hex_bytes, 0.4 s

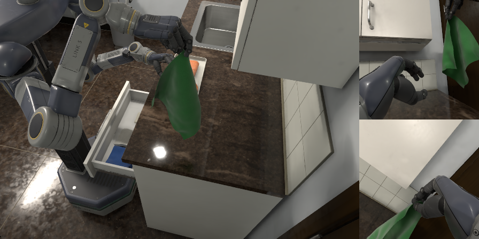R 25 409 553, 56 82 -9, 81 -57 -12, 0, tips 15 42 124, 24 49 125, 6 53 124, -10 43 56, -22 41 51. L -13 672 741, 43 38 -82, -62 78 3, 29, tips 15 -25 124, 24 -69 126, 6 -69 126, -10 -40 66, -21 -39 60. Base. Camera 1761, 3 79 62, 100 -3 0

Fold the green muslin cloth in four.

800800800800800800FFF8008008008008008008008008008008008008008008008767ED85893F9086FEB3F800800800800800800800800800800800800800800800800800800
